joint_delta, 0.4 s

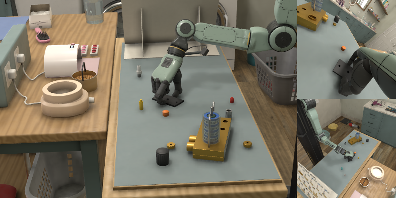R joints 22 0 100 30 -78 -55, 523 -64 12, 0 0 -100, 85 53 0, 29, tips 21 23 131, 22 90 131, 8 52 83, -13 49 74. Torso joints 793. Base. Camera 1059 1447 808, -26 -86 -44, -95 31 -3

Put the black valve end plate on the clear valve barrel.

R474489552476486565496t501503500i500497500m500500500r500499501 B500500500
